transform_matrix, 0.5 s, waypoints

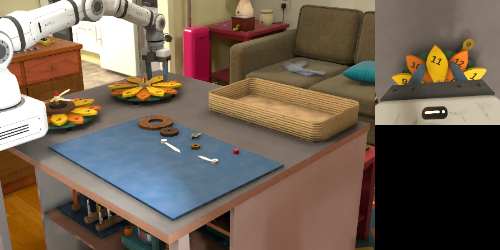R 804 116 47, 1 0 -100, 25 -97 1, 64. Base. Camera -577 -1378 625, 67 65 -36, 69 -73 -2
matrix: 0.967 0.253 0.005 0.804 0.253 -0.967 -0.005 0.116 0.004 0.006 -1.000 0.047; gripper: 0.064
base: 0.000 0.000 0.000

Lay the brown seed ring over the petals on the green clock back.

matrix: 0.968 0.253 0.005 0.801 0.253 -0.968 -0.005 0.113 0.004 0.006 -1.000 0.065; gripper: 0.066
